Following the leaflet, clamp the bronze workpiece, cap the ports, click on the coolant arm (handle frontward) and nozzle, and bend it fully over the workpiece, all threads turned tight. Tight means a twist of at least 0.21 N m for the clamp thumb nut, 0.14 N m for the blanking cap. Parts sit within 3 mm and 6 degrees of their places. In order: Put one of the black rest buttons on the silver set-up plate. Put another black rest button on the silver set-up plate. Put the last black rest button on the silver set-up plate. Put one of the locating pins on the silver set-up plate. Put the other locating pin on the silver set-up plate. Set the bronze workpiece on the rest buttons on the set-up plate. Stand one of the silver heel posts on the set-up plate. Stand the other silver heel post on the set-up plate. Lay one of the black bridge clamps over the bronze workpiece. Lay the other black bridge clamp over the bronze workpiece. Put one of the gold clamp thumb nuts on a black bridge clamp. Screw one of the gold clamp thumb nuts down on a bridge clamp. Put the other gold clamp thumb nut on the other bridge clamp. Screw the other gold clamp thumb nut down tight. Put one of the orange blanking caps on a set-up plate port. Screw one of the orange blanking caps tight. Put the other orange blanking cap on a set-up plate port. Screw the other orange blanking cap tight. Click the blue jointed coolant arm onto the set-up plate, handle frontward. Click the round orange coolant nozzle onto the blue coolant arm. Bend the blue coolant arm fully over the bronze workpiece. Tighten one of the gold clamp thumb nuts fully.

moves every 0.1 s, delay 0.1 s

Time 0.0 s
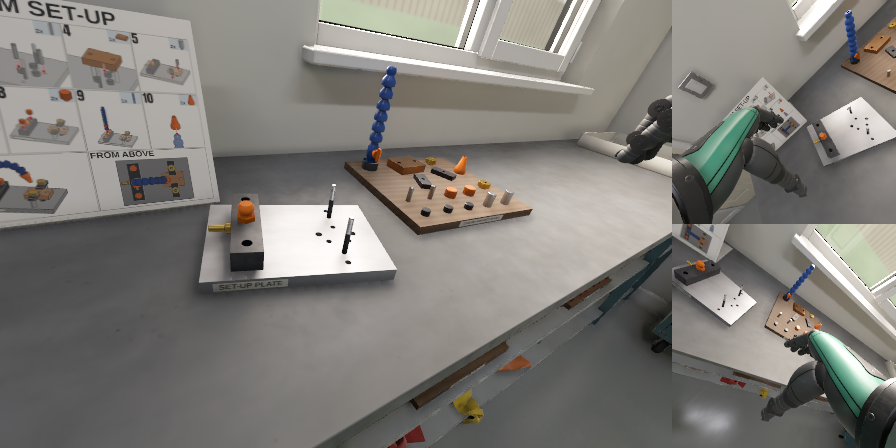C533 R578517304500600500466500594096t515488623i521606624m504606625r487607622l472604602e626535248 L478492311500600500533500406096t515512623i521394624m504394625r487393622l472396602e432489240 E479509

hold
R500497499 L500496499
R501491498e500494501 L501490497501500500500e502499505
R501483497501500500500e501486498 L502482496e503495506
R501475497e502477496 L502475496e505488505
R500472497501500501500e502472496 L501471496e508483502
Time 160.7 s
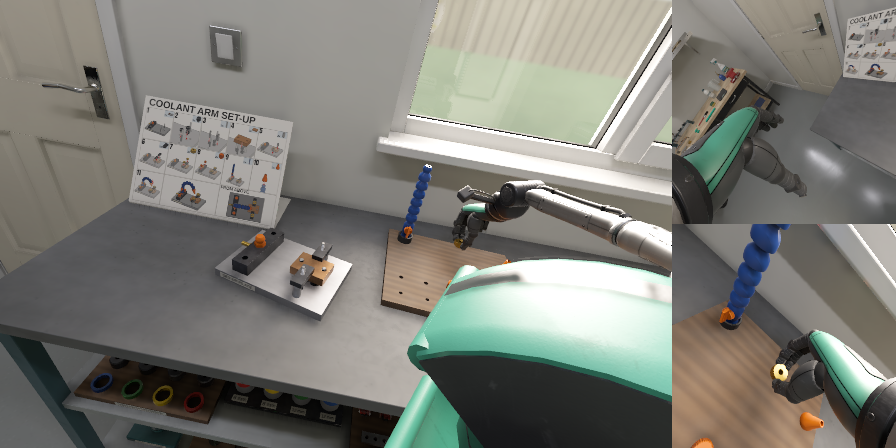C533 R593606404499600501498499600019t515528624i523563625m506562625r490542556l478542551e602541298 L411504303501600500580500439096t515512623i521394624m504394625r487393622l472396602e424512224 E447526

R452493480500479500500
R452493479499480501500
R452493480499480501500
R452493480499479501500
R452494480500479501500e501506498
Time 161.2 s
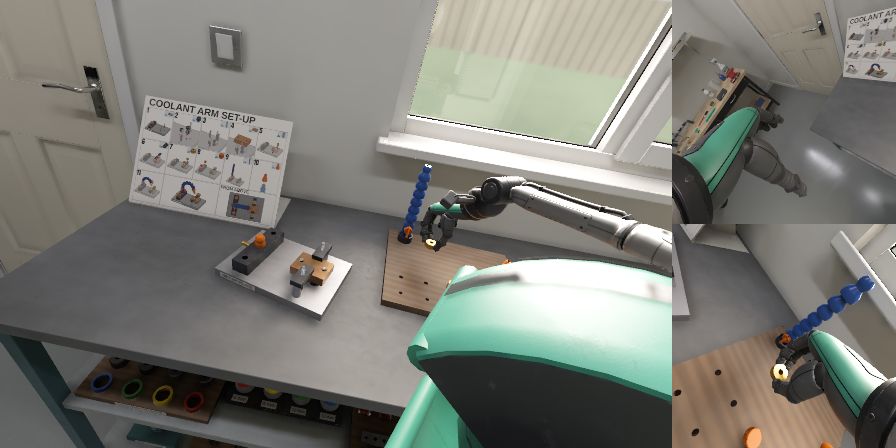C533 R570602394500600501464499593019t515528624i523563625m506562625r490543556l478542551e604540293 L411504303501600500580500440096t515512623i521394624m504394625r487393622l472396602e423512224 E447526

R453493480500480501500e500507500
R453493480500480500500
R453493480500479500500
R453493480499479501500
R453493480499480501500
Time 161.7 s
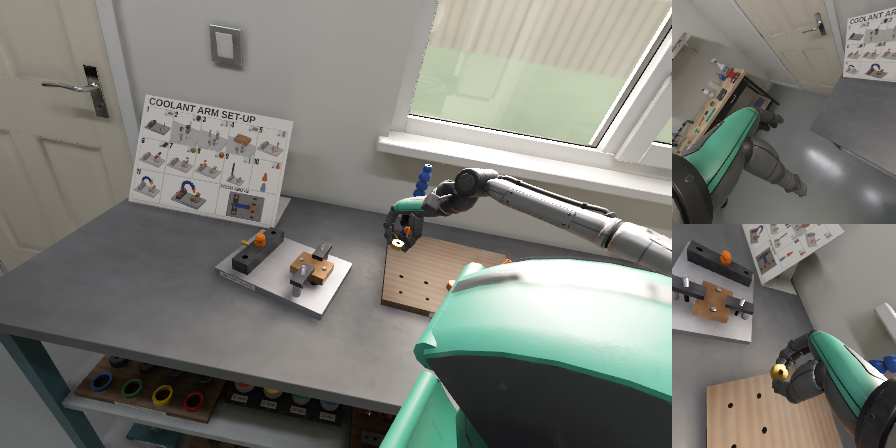C533 R546599384500600501433499574019t515528624i523563625m506562625r490543556l478542551e604541293 L411503303501600500580500440096t515512623i521394624m504394625r487393622l472396602e424512224 E447526

R453493480500480500500
R453493480500480500500
R453493480500480500500e490505519
R453493480500480501500e488506521
R454493480500480501500e488504520
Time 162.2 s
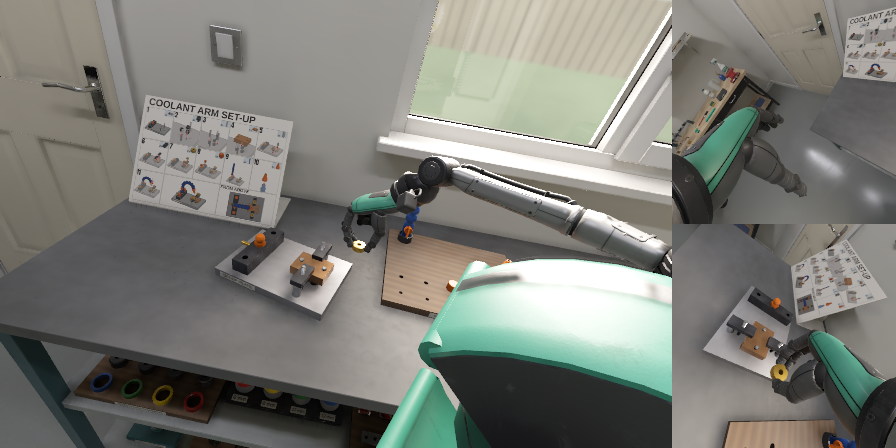C533 R522595374499600501411499547019t515528624i523563625m506562625r490543556l478542551e601542301 L411504303501600500580500440096t515512623i521394624m504394625r487393622l472396602e424512224 E447526

R455494481500481500500
R457497481500482500500
R459499482500483500500
R469505486500486500500
R481511492500491501500
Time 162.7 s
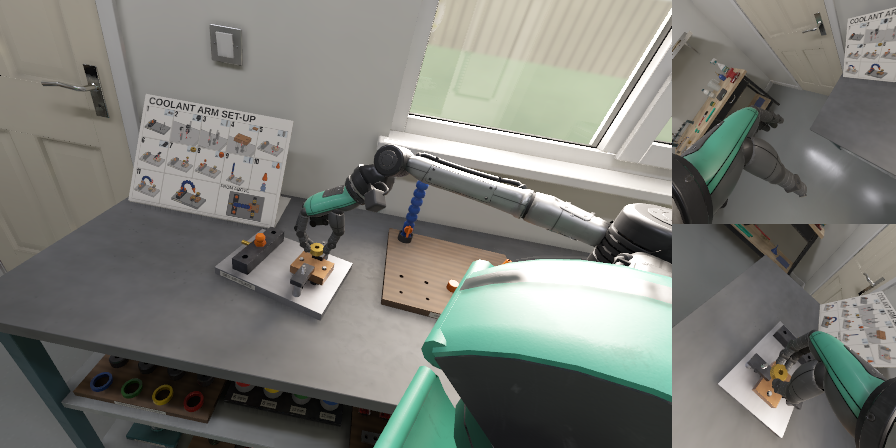C533 R501593364499600501401499516019t515528624i523563625m506562625r490543556l478542551e593543311 L411503303501600500580500440096t515512623i521394624m504394625r487393622l472396602e424511224 E447526

R491513496
hold
R499502499500500500500
hold
hold
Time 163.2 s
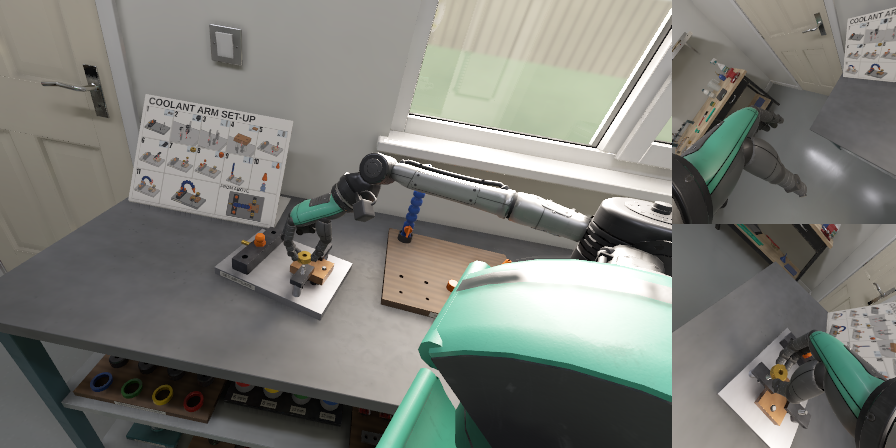C533 R497598363499600500401499511019t515528624i523563625m506562625r490543556l478542551e590543315 L411503303501600500580500439096t515512623i521394624m504394625r487393622l472396602e424511224 E447526

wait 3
R500502500
R500504500500500499500
R501505500
R501504500
R501504500
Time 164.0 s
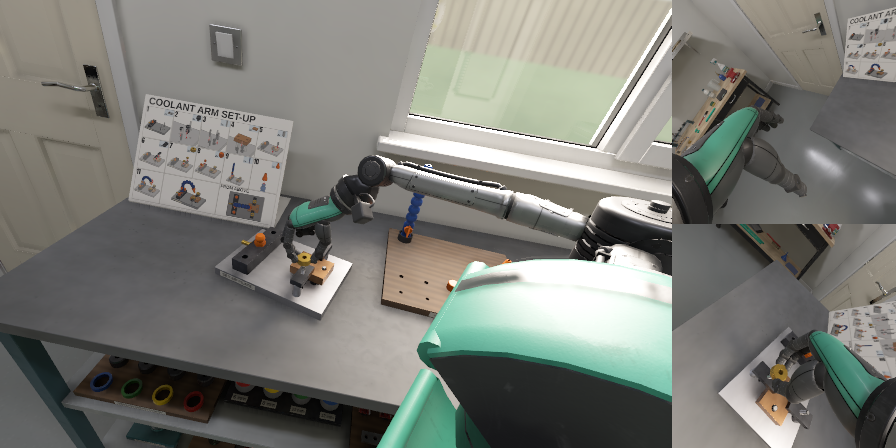C533 R497599363500600500401500511019t515528624i523563625m506562625r490543556l478542551e590543315 L411503303501600500580500440096t515512623i521394624m504394625r487393622l472396602e424511224 E447526

R500504499
R500504499t502514496i499492497
R500503500
R500502500
R500502500
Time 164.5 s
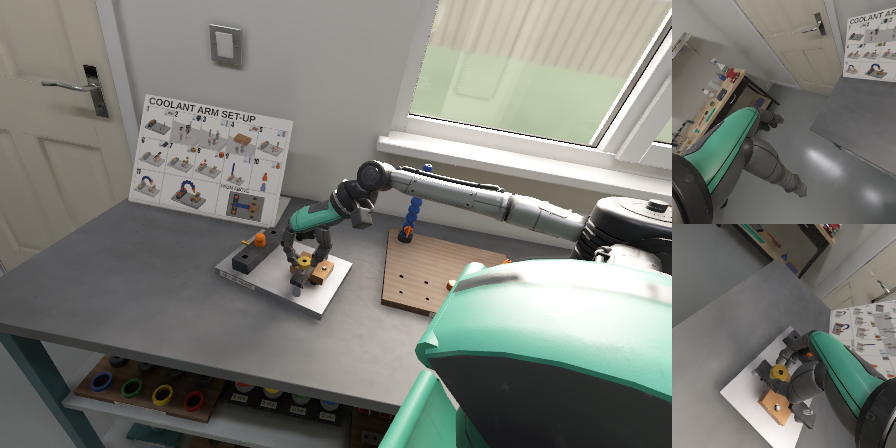C533 R497601363500600501401500511019t515528624i524563625m506561625r490543556l478542551e590543315 L411503303501600500580500440096t515512623i521394624m504394625r487393622l472396602e424511224 E447526

hold
hold
hold
R500502499
R500504499
R500505500
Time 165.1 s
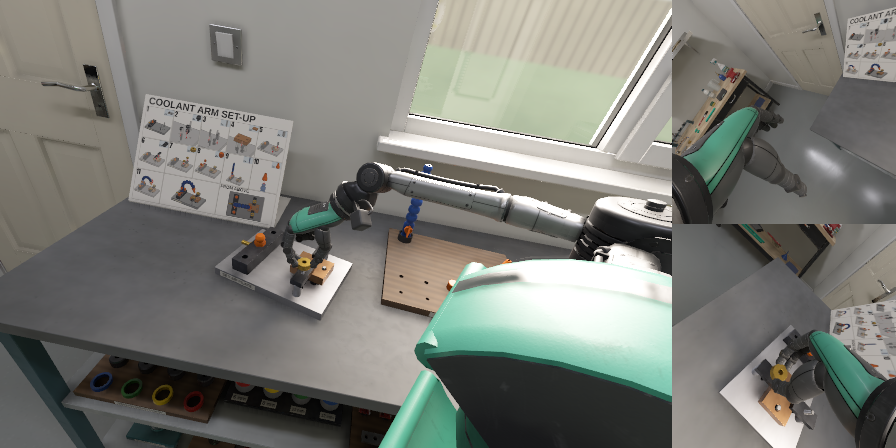C533 R497602363500600500401500511019t515528624i524563625m506561625r490543556l478542551e590543315 L411503303501600500580500440096t515512623i521394624m504394625r487393622l472396602e424511224 E447526

R500504500
hold
R500501499
hold
hold
R501500499500513500500t501517495i498491497
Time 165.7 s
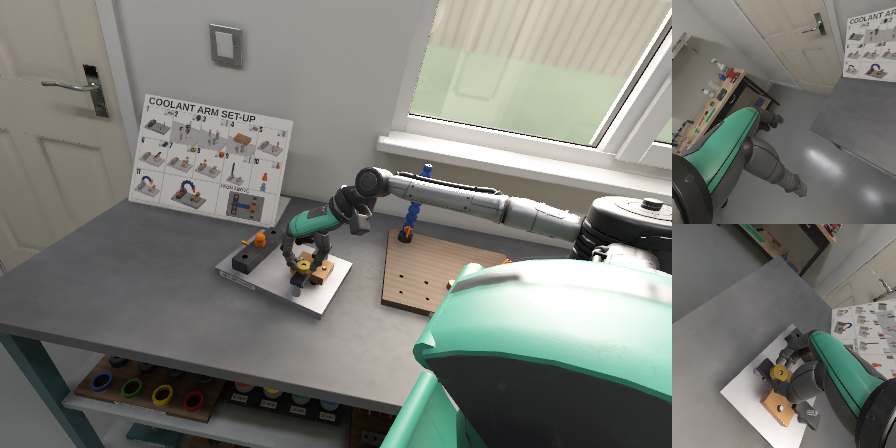C533 R497604363500600501401499511019t515528624i524563625m506561625r490543556l478542551e589543316 L411503303501600500580500440096t515512623i521394624m504394625r487393622l472396602e424511224 E447526

R501500499500526500500
R501500499500536500500m500493497e509498490
R501500499500540500500m500492497
R500500499500544500500
R500500498500547500500
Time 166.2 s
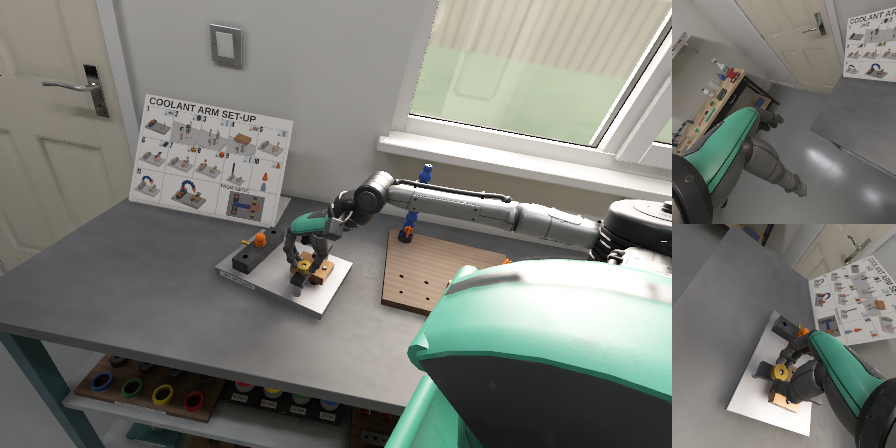C533 R498604363500600500415500552019t514529624i523563625m506562625r490543556l478542551e592542313 L411503303501600500580500440096t515512623i521394624m504394625r487393622l472396602e424511225 E447526

R500500498501549500500
R500500498501552500500
R499500498500555500500t504516496m500491497
R499500498500556500500
R499500498500556500500
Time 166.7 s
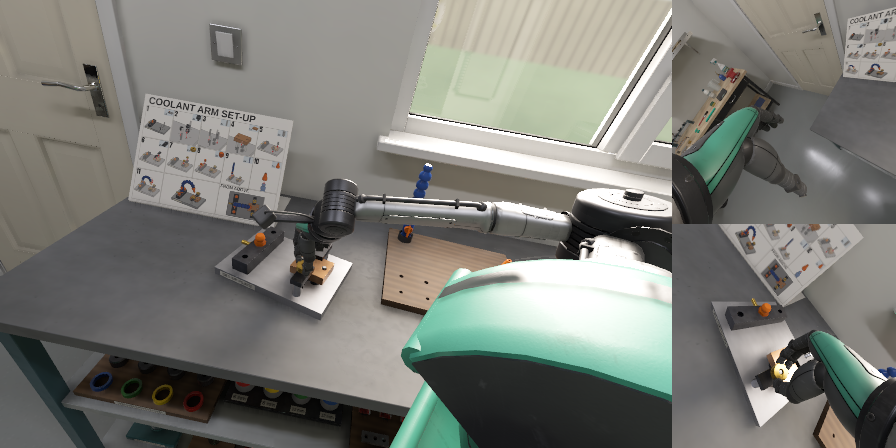C533 R498604362500600500485500599019t514529624i523564625m507563626r490543556l478542551e585542320 L411503303500600500580500440096t515512623i521394624m504394625r487393622l472396602e424511224 E447526

R498500498500557500500e451505531
R498500498499557499500
R497499498499556499500
R497500497499554499500e457499516
R497500498499546500500e465493511
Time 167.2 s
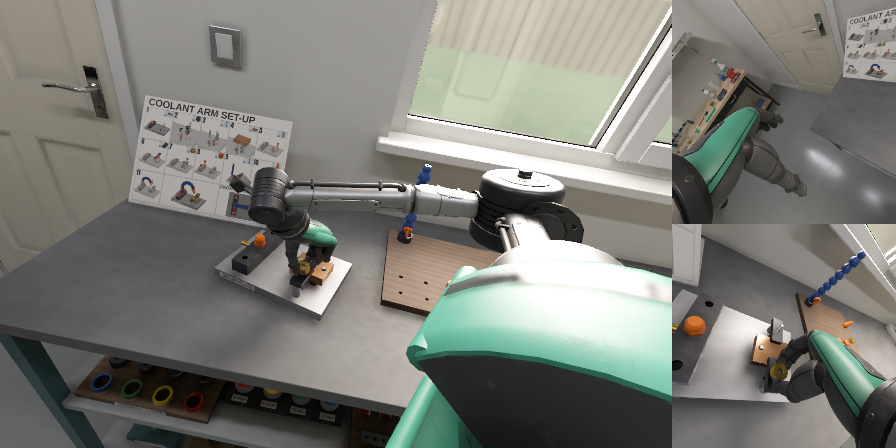C533 R498604363499600500573500568019t515529624i523564625m507563626r490543556l478542551e562545334 L411504303500600500580500440096t515512623i521394624m504394625r487393622l472396602e423512224 E447526

R498499498500536500500e474488507
R498499498500520500500
hold
R498499499499501500500
hold
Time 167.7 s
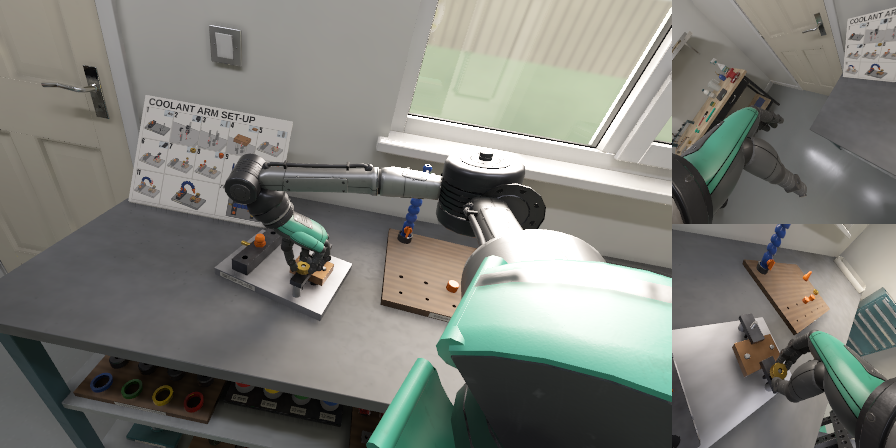C533 R497604362500600501597500522019t516530624i523565625m507563626r490543556l478542551e552542337 L411504303500600500580500440096t515512623i521394624m504394625r487393622l472396602e423512224 E447526

Rt500514496
R499500499t500507499i499495499m500495499
R499501499500499501500t500499500i500501500m500500501
R499501499500498500500m500501500
R500502500500497500500t500499500i500502500m500502500
R500501501500490500500t500498500i500502500m500502499
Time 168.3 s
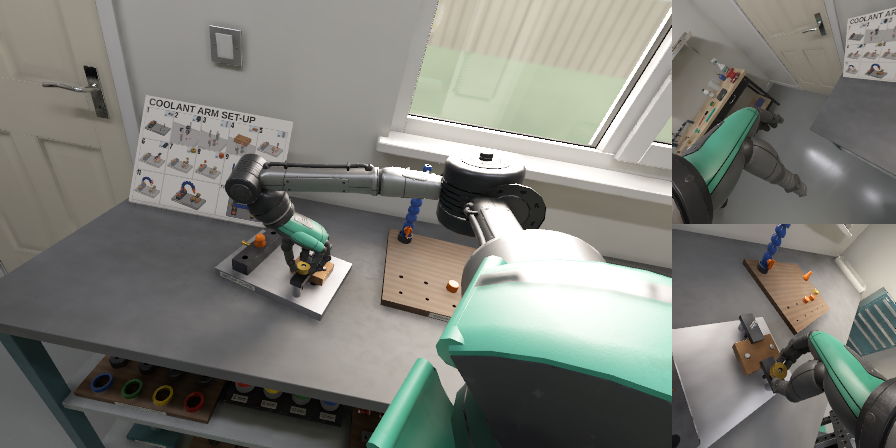C533 R497604362500600500597500523022t516528625i523567625m507564627r490543556l478542551e552542337 L411504303500600500580500440096t515512623i521394624m504394625r487393622l472396602e423512225 E447526

R500500501500479500500t500496500i500503500m500503500
R500499500500464500500t500494500i500505500m500508499r500498503l500500502
R501499500500452500500t499496500i500503500m499508499r500498506l501498505
R501499500500446500500i500501500m499505499r500498506l500499503
R501500500501444500500m499500500r500500503l501498505
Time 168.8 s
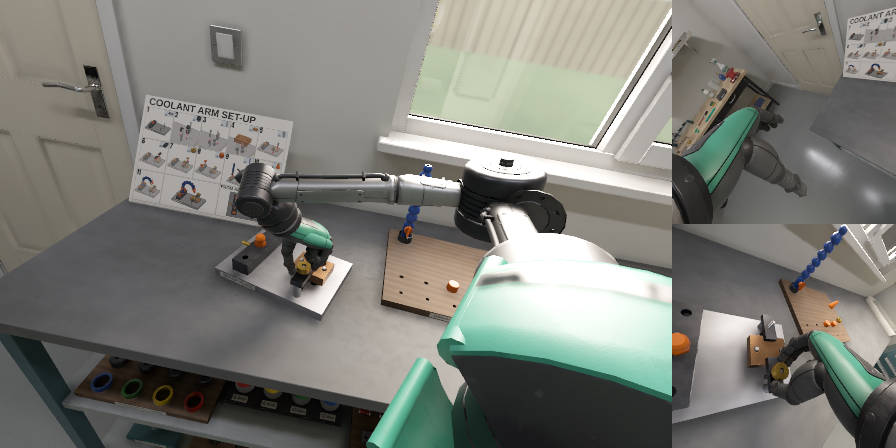C533 R498605363500600500577500564033t516523625i523572625m507571625r490541559l478541553e561542334 L411504303501600500580500440096t515512623i521394624m504394625r487393622l472396602e424512224 E447526

R500500500501444500500m500498500r500500502l500499504
R500500500500444500500r500500502
R501499500500444500500e547507466
R501499500500443500500r500500502
R501500500500445501500r500500502l501500501e533507469
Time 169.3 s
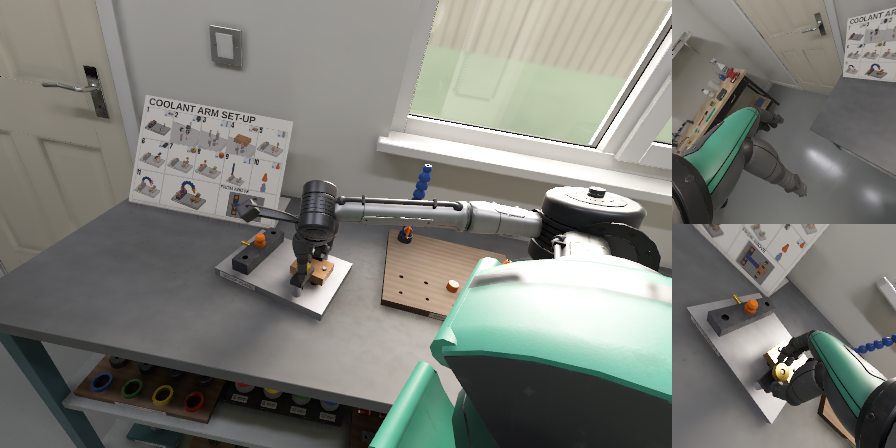C533 R497605362501600500490501599033t515523625i523571625m506571625r490540564l478539559e583544322 L411503303501600500580500440096t515512623i521394624m504394625r487393622l472396602e424511224 E447526

R500499501500449501500r500500502
R500499501500452501500
R501500500500454501500
R500499501499455501500
R500500501499454501500
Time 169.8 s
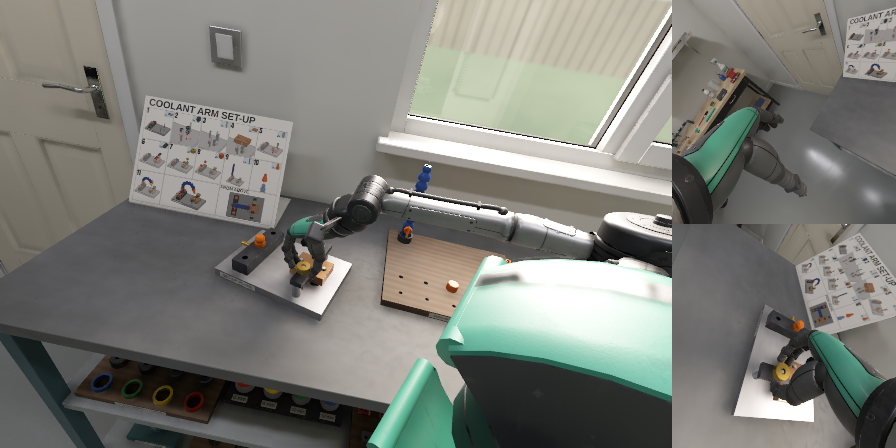C533 R497605362501600501416501554033t515523625i523571625m506571625r490540566l479539560e592546313 L411504303500600500580500440096t515512623i521394624m504394625r487393622l472396602e423512225 E447526

R499499500499453501500
R499499500499450501500
R499499499499447500500
R499499499499444500500
R499499499499443500500
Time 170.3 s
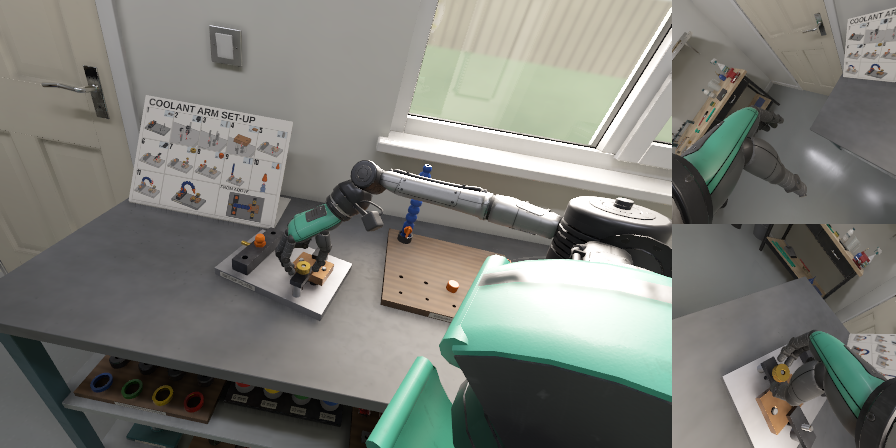C533 R497605362500600501404501473033t515523625i523571625m506571625r490540566l479539560e584545321 L411504303500600500580500440096t515512623i521394624m504394625r487393622l472396602e423512224 E447526

R499499499499443500500
R499499499499444499500e452494526
R499500499499444499500
R500499500500443499500
R500499499500443498500e459494512
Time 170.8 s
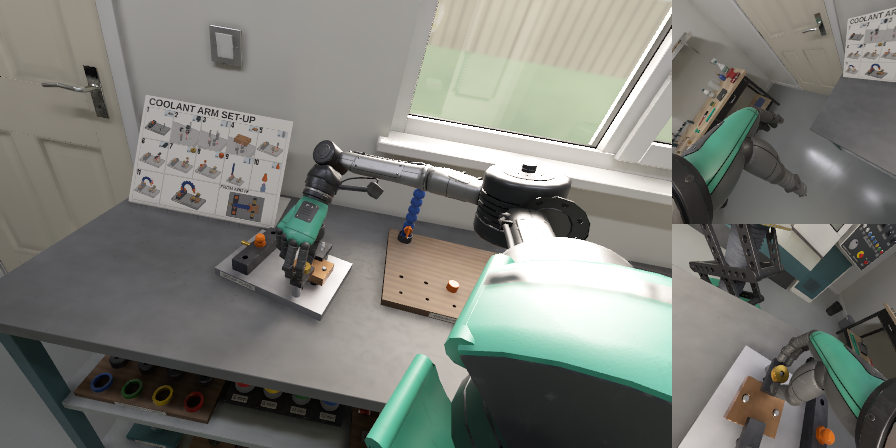C533 R497605362499600501469500405033t515523625i523571625m506571625r490540566l479539560e563542334 L411504303500600500580500440096t515512623i521394624m504394625r487393622l472396602e424512224 E447526

R500499499500443498500
R500499500500448498500
R500500500500457499500
R500499500501470499500
R500499500501484499500
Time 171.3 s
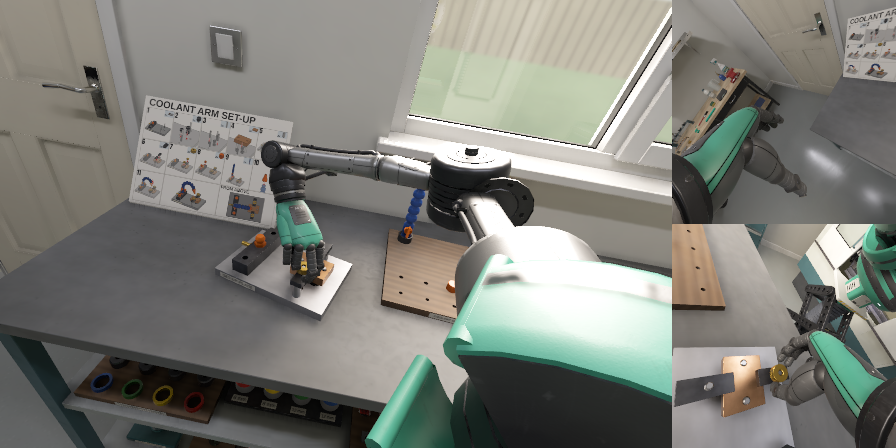C533 R497605362499600500557501418033t515523625i523571625m506571625r490540566l479539560e548541338 L411504303501600500580500440096t515512623i521394624m504394625r487393622l472396602e424512224 E447526

hold
R500499500500499499500
hold
hold
R500500499500500500500
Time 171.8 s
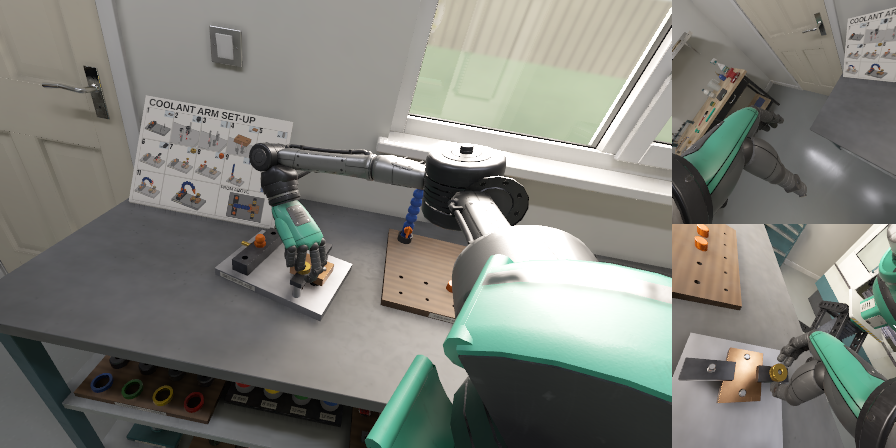C533 R497605362500600500568500427033t515523625i523571625m506571625r490540566l479539560e546541338 L411504303501600500580500440096t515512623i521394624m504394625r487393622l472396602e423512224 E447526

hold
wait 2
R501500501t500505500i500495500m500495500
R501500501500501500500
R502499501500502500500t500505500i500495500m500495500
R501499501500502500500t500500499i500495500m500495500
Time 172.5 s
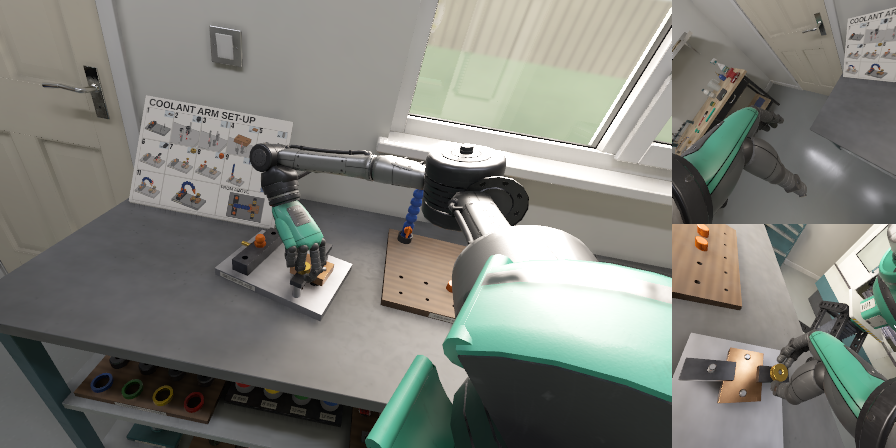C533 R498605363500600500568500426028t515525625i523568625m506568625r490540566l479539560e546541338 L411504303501600500580500440096t515512623i521394624m504394625r487393622l472396602e424512224 E447526

R501500501500502500500i500495500m500495500
R501500500500504500500i500495500m500495500
R501500500500514500500i500499500m500497500e502497500
R500500500500527500500t501506499i500498499m500498499r500500499l500500499
R499500500500541500500t501514497i499496498m500495497r500500497l500500497
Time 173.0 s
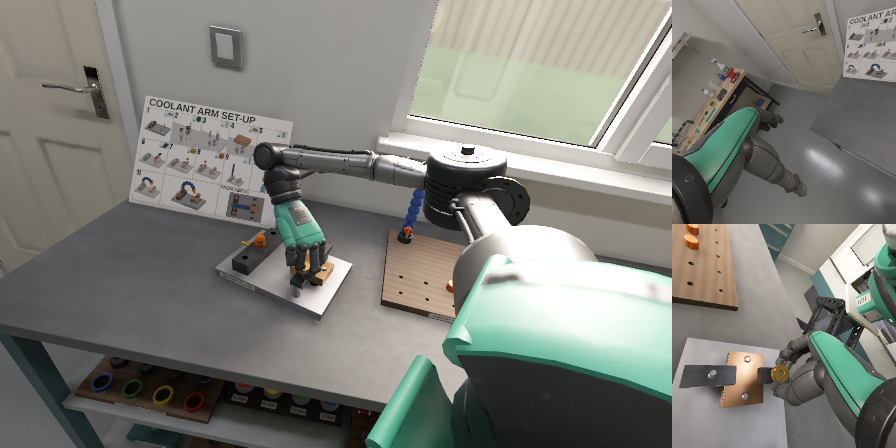C533 R498605363500600500560500420023t515524624i524562626m506562626r490540566l479539560e547540338 L411504303501600500580500440096t515512623i521394624m504394625r487393622l472396602e424512225 E447526

R500499500500550500500t501517496i499492497m499492496
R500499500500555501500r500500497
R500499500500556501500m499491496r500500497l501501497
R500499501500557501500
R501499501500557501500r500500497
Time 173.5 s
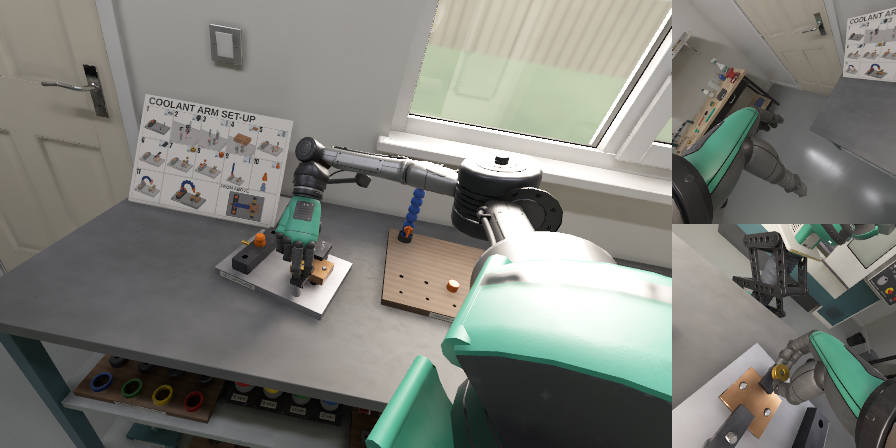C533 R498605363501600500480500402019t515528624i524562625m506563625r490540562l479539556e559542335 L411503303501600500580500439096t515512623i521394624m504394625r487393622l472396602e424511224 E447526

R501499501501556501500i498492498r500500497l500500498
R501499501501556501500
R501499501501556501500e543507470 Le500500501
R501499501501556501500r500501498l500501498
R501500502501554501500
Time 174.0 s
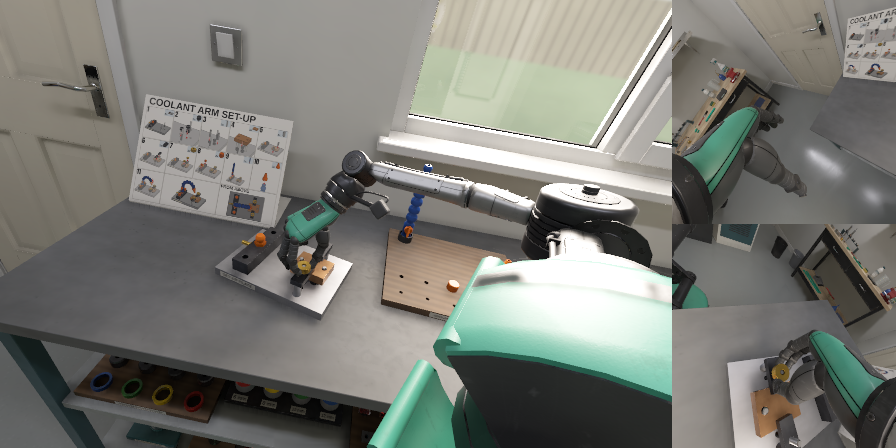C533 R498605363501600500407501462019t514529623i524563625m505563625r490540558l479540553e581545323 L411503303501600500580500440096t515512623i521394624m504394625r487393622l472396602e424512225 E447526

R502499502501551500500
R502499501501548500500i498490497r499501499l500501499e517499482
R502500501502546500500
R502500501502546500500
R502499501501547500500r500502499
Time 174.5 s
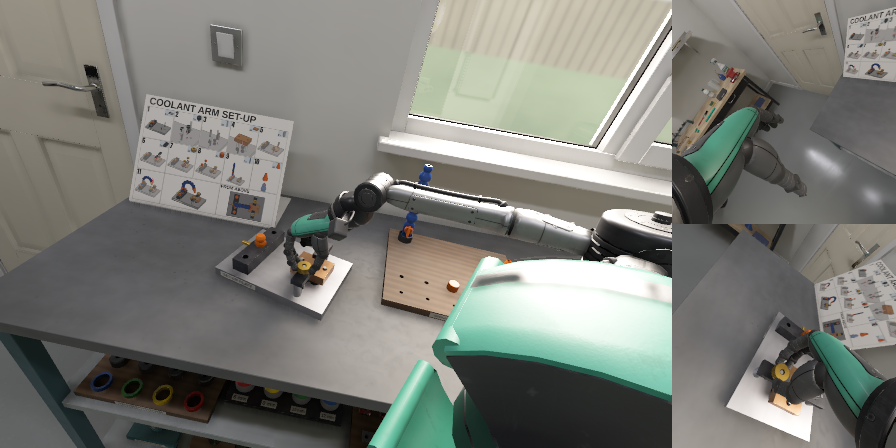C533 R498605363500600499412501547019t515529624i524563626m505563625r490542556l478542551e592545313 L411503303501600500580500440096t515512623i521394624m504394625r487393622l472396602e424512225 E447526

R502499501501549500500
R501499501501552499500
R501499501501555499500
R501499501501556500500
R501499501501557500500m501493497
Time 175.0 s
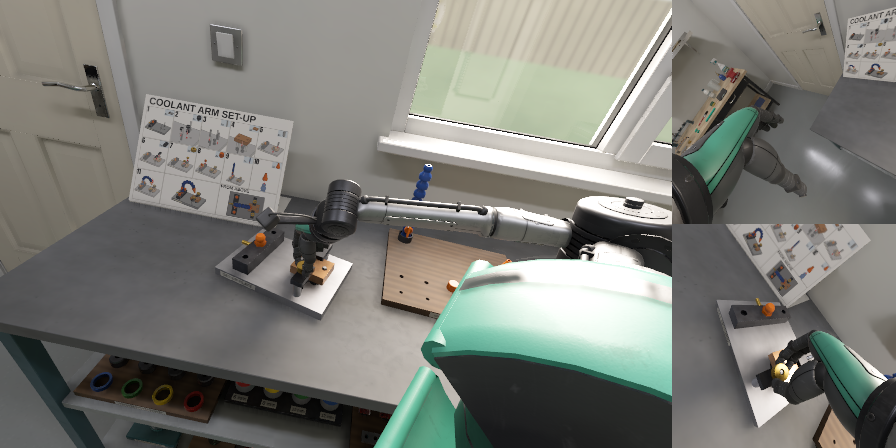C533 R498605363500600499480501598019t516528624i524562626m505562625r490543556l478542551e586544319 L411503303501600500580500440096t515512623i521394624m504394625r487393622l472396602e424512225 E447526

R501499500500557499500
R501499499500557499500e451495528
R501499499500556499500
R501499499500555499500
R500499499500548500500
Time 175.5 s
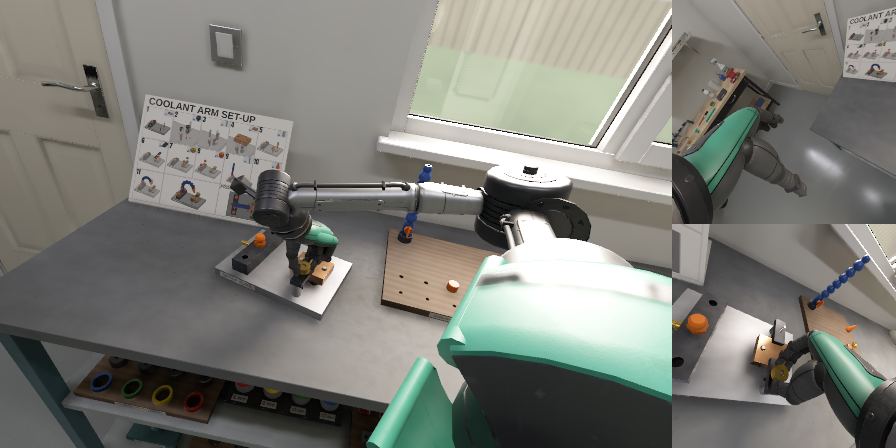C533 R498605363499600500571500571019t515527624i524561625m506562625r490543556l478542551e563543333 L411503303500600500580500439096t515512623i521394624m504394625r487393622l472396602e424512224 E447526

R500499499500539500500
R500499499499523500500
R500499499499509500500
hold
R500499499500500500500
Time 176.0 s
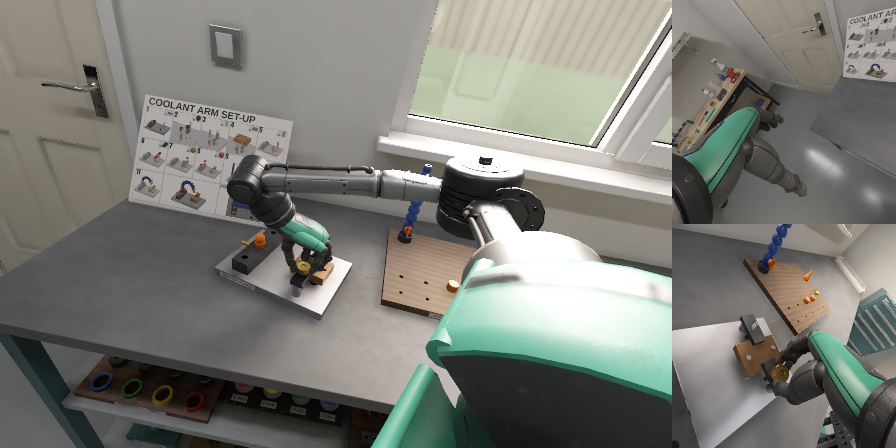C533 R498605363500600500597500522019t514527624i524561625m506562625r490543556l478542551e553543336 L411504303501600500580500440096t515512623i521394624m504394625r487393622l472396602e424512224 E447526

hold
Rt501509498i499496498m500496499
R500499499500499500500t500501500i500499500m500499500
R501499500t500499500i500501500m500501500
R501499500500498500500t500498500i500501500m500501500
R501500501500492500500t500498500i500502500m500502500
R500500501500481500500t500498500i500503500m500503500
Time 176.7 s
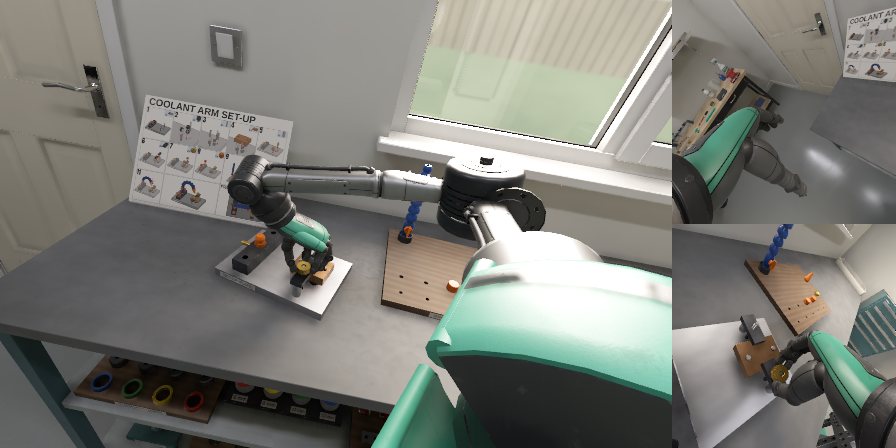C533 R498605363500600500597500525024t514525624i524563625m506564625r490543556l478542551e553543337 L411504303501600500580500440096t515512623i521394624m504394625r487393622l472396602e424512225 E447526

R500500501500467500500t500496500i500508500m500507500r500499502l500499501
R501499500500455500500r500498506l501498505
R501499500500447500500t501498500i500505500r500498505l500499504
R500499501500444500500t501501500r500497504l501498506
R500500501501444500500r500498504
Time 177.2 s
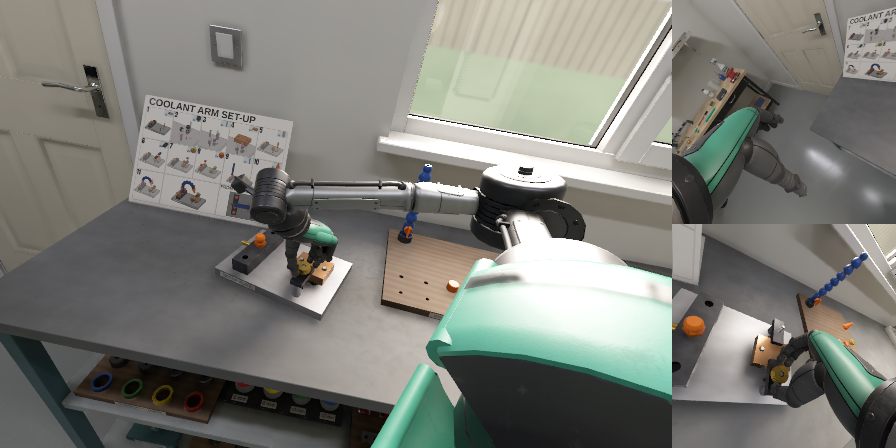C533 R498605364500600499558500581035t515521624i524571625m506571625r490541561l478540555e564544333 L411504303501600500580500439096t515512623i521394624m504394625r487393622l472396602e424512225 E447526

R500500500500444500500
R500500500500443500500l500500502e547505466 Le500500501
R500499500500443501500r500500502
R500499500500445502500
R501500500499449501500r500501501
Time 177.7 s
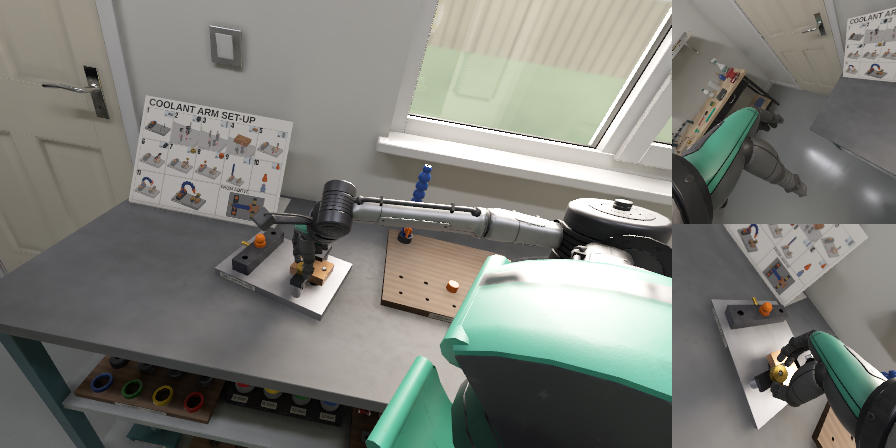C533 R497605364501600500464501593033t515522624i524571625m506571625r490539565l479539559e586545319 L411504303501600500580500439096t515512623i521394624m504394625r487393622l472396602e424512225 E447526

R500500500499452501500r500501501
R499499500500454501500
R500499501500455501500
R500499501499454501500e492504509
R499499500498453501500
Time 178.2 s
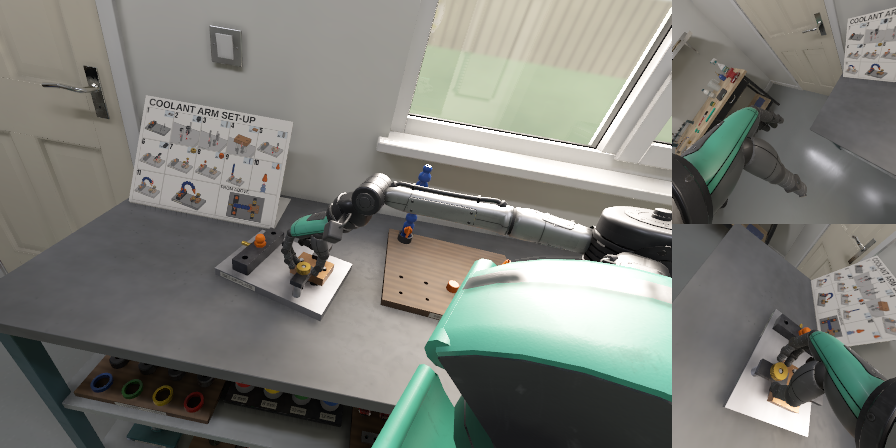C533 R498605364502600501407501537033t515522624i524571625m506571625r490540566l479539559e592544313 L411504303501600500580500440096t515512623i521394624m504394625r487393622l472396602e424512225 E447526

R499499499499451501500
R499500499499447501500
R499500499499444500500
R499499499499443500500
R499499498499444500500
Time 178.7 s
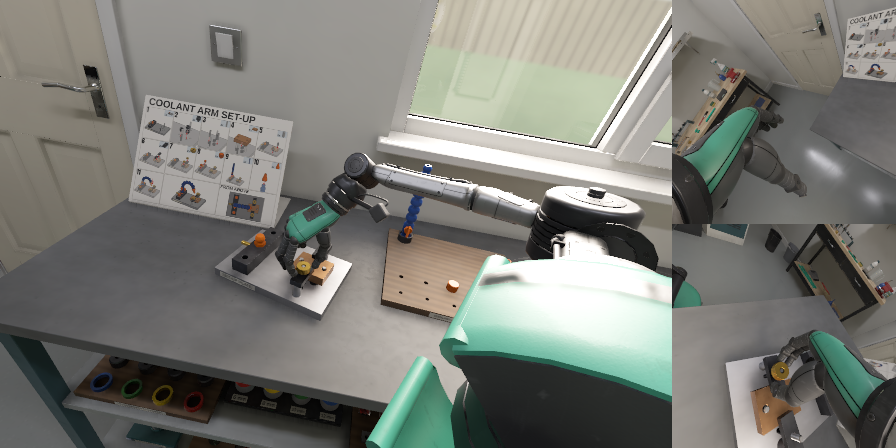C533 R498605363500600501414501449033t515522624i524571625m506571625r490540566l479539559e581544324 L411503303500600500580500440096t515512623i521394624m504394625r487393622l472396602e424512225 E447526

R499499498499444499500
R500499498499443499500e452494522
R500499499499443499500
R500499500500443499500
R501500499500443498500
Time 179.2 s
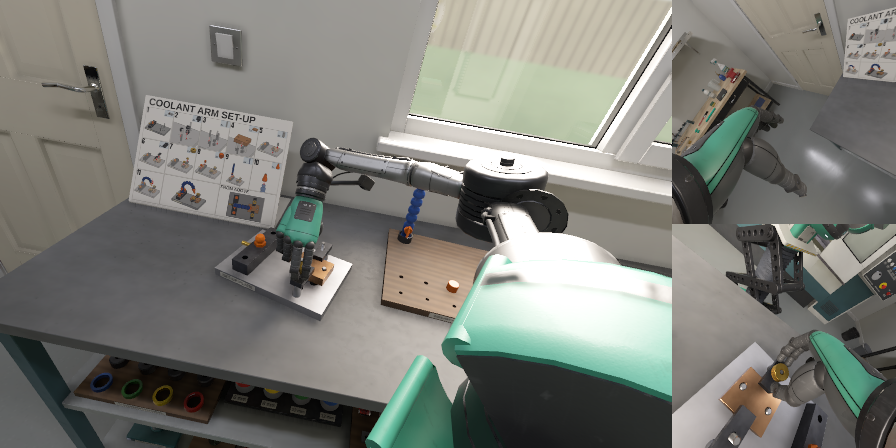C533 R498605363498600500495500400033t515522624i524571625m506571625r490540566l479539559e559542335 L411504303500600500580500440096t515512623i521394624m504394625r487393622l472396602e424512225 E447526

R501499499500446498500e472495506
R500499500500454498500
R500499500500466498500
R500500499500481498500
hold
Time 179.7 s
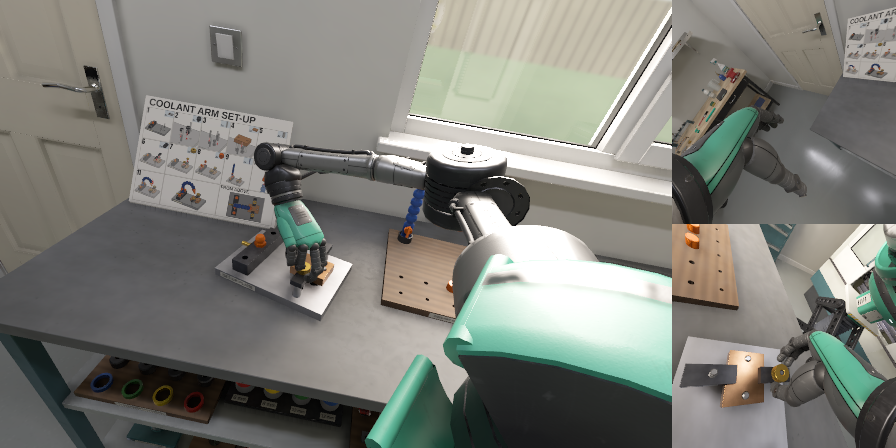C533 R498605363500600500566500425033t515522624i524571625m506571625r490540566l479539559e547541338 L411504303501600500580500440096t515512623i521394624m504394625r487393622l472396602e424512225 E447526

hold
R501499500500501500500i500499500m500499500
R501499500500502500500t500504500i500495500m500495500
R500499500
R500500500500502500500i500495500m500495500
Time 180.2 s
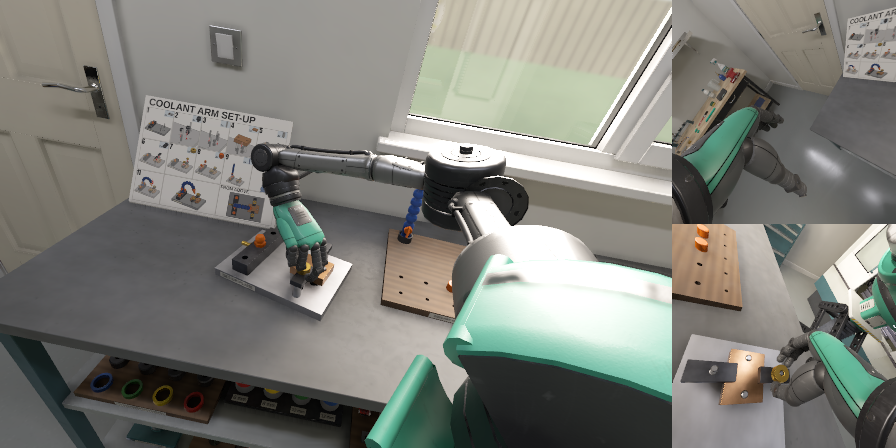C533 R498605363500600500567500426029t515524624i524568626m506568625r490540566l479539559e546541338 L411504303501600500580500440096t515512623i521394624m504394625r487393622l472396602e424512225 E447526

R500500499500502500500t500499500i500495500m500495500
R500500499500504500500i500495500m500495500
R500500499500514500500i500494500m500495500
R500500500500527500500i500494500m500494500
R500500500500541500500t500504500i499498499m500498499
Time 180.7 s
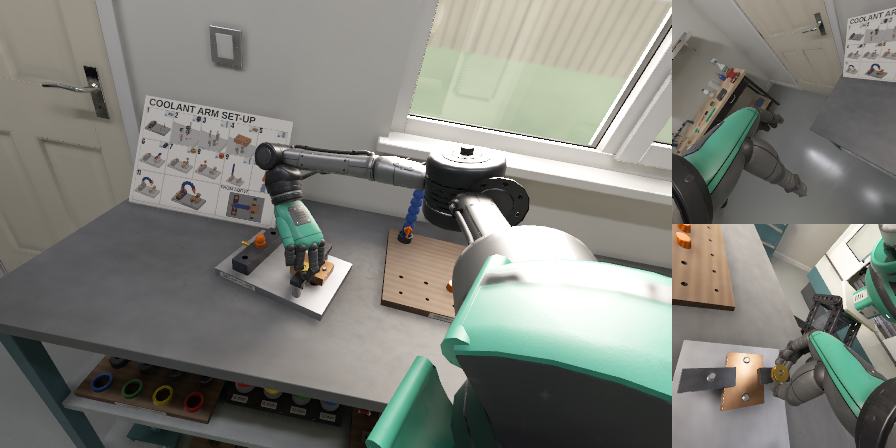C533 R498605363501600500556500417023t515523624i524561626m506562626r490540566l479539559e547541338 L411504303501600500580500440096t515512623i521394624m504394625r487393622l472396602e424512225 E447526

R499500501501551501500t501511498i499496498m500496497r500500498l500500498e524500495
R499500501501556501500t501517496i498494497m499493496r500500497l501500497
R499499501500556501500i499492497m499491496
R499499501500556501500t501515496i498490497m499489496r500500497l501501497
R499499502500557501500r500500497
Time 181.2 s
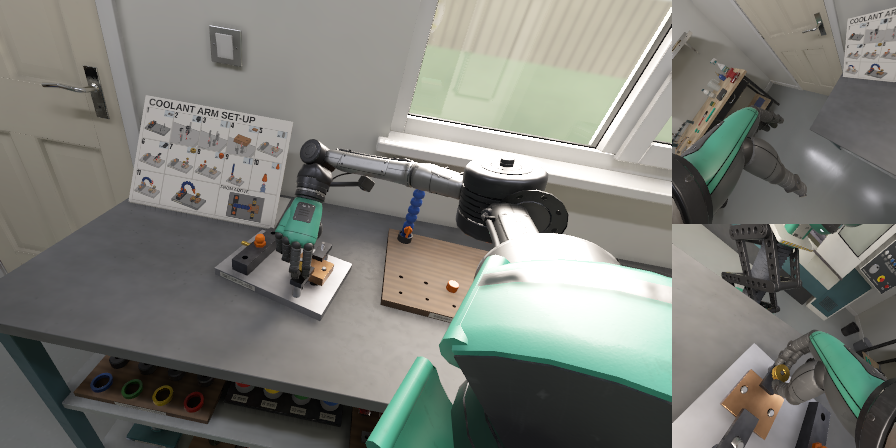C533 R498606363501600500471500404019t515527624i524561625m506562625r490540563l479539557e559542335 L411504303501600500580500439096t515512623i521394624m504394625r487393622l472396602e424512225 E447526

R500499502501557501500l500500498
R500499502501557501500r500500497l500500498
R501499503501557501500e542505470
R501499503501556501500r500501497l500501498
R501499503501554501500e532505473
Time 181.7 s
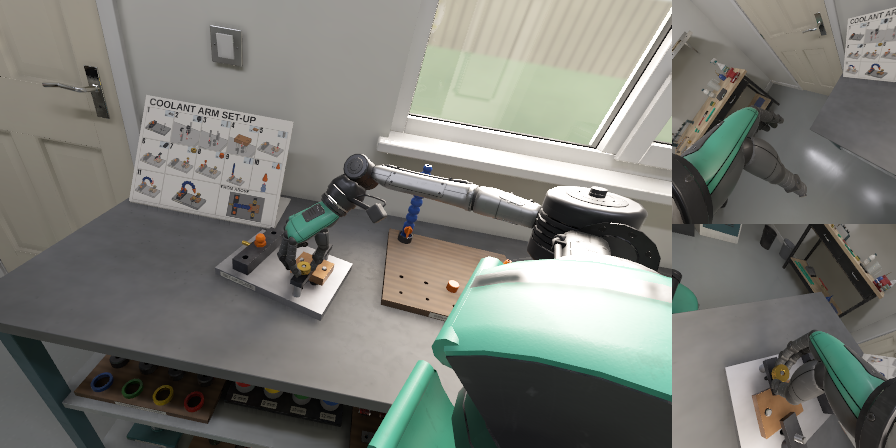C533 R497605363501600499404501472019t516527624i524561625m506562626r490540559l479540553e581544324 L411503303501600500580500440096t515512623i521394624m504394625r487393622l472396602e424512225 E447526

R502499503502551501500
R502499503502549501500t499515496r499501499l500501498
R502499503501547500500
R502500502501546500500e505498495
R502499502501546500500r500501499
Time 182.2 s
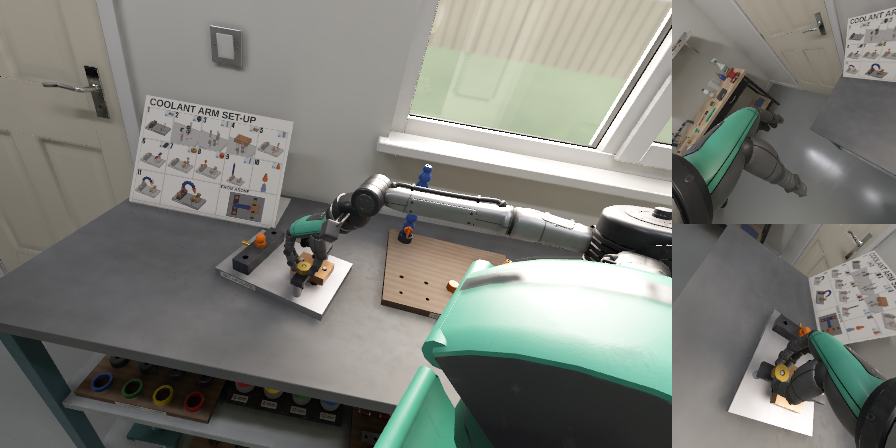C533 R497605363500600499416501554019t516527624i524561625m506562626r490541557l478541551e592544314 L411504303501600500580500440096t515512623i521394624m504394625r487393622l472396602e424512225 E447526

R503499502502547500500
R503499502501550499500
R502499502501554499500
R502499502501556499500
R502499501501557499500
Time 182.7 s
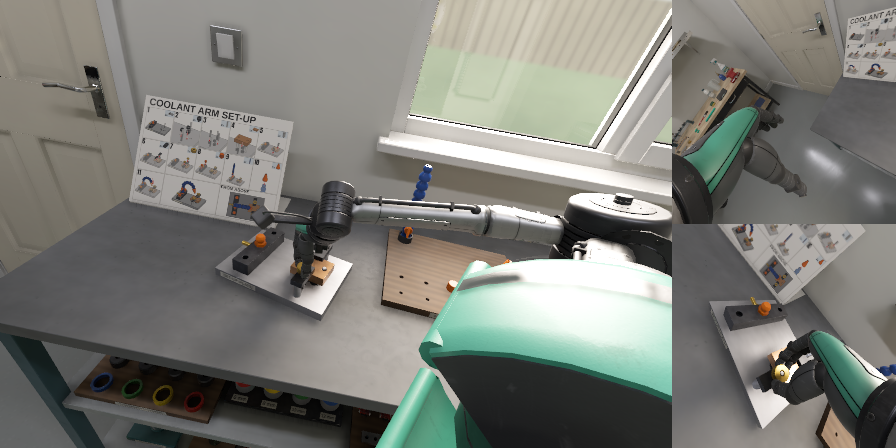C533 R497606363500600499487501599019t516526624i524560625m506561626r490542556l478542551e586544320 L411504303501600500580500440096t515512623i521394624m504394625r487393622l472396602e424512225 E447526

R502499500501557499500
R502499499500557499500t499517495i499493497m500492496r500501499
R502499499500556500500e455498521
R502499498500556500500
R501499498500549499500
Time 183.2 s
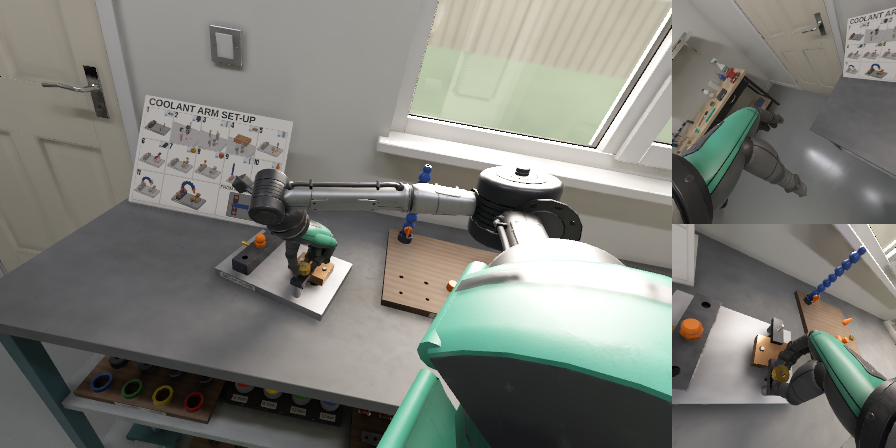C533 R498606364499600500576501565019t514526624i524559625m507561625r490543556l478542551e564544333 L411504303501600500580500440096t515512623i521394624m504394625r487393622l472396602e424512225 E447526

R501499498500540499500e473498508
R501498498500524500500
R501498499500510500500
hold
hold
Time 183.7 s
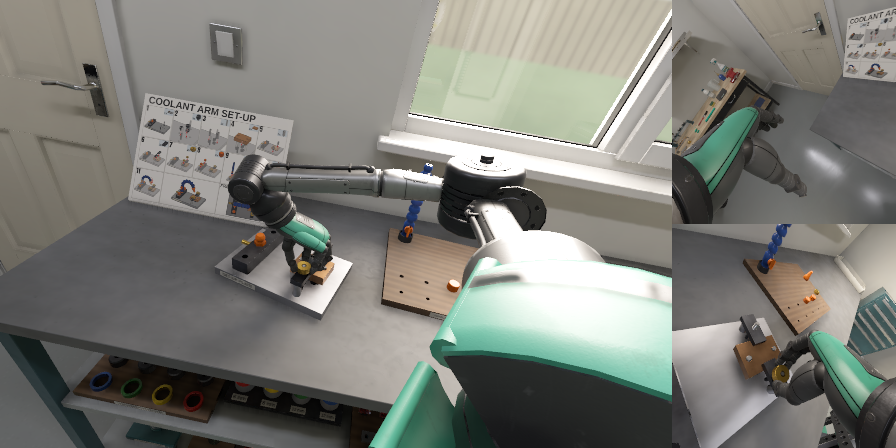C533 R499605363500600500598500522019t514526624i524559625m507562625r490543556l478542551e553543336 L411503303501600500580500440096t515512623i521394624m504394625r487393622l472396602e424512224 E447526

hold
Rt501510498i499496499m499494498
R500499499500498500500t500502500i500499500m500499500
R500499500t500499500i500501500m500501500
R500499500500495500500t500499500i500501500m500502500
R500499500500485500500t500498500i500502500
